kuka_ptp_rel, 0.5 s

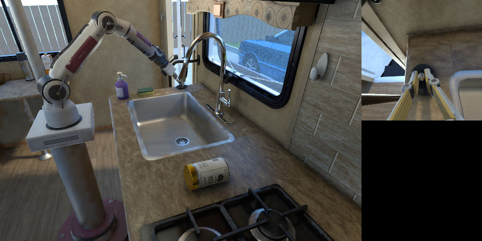R joints -22 43 88 -41 13 -130, 729 242 211, 63 10 -77, 15 -99 0, 16. Camera 272 -1088 713, 28 82 -49, 94 -33 -2

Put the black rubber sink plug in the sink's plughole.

PTP_REL {A1 2.12, A2 -4.96, A3 4.83, A4 2.62, A5 -1.48, A6 -4.75}
GRIP(12.7)
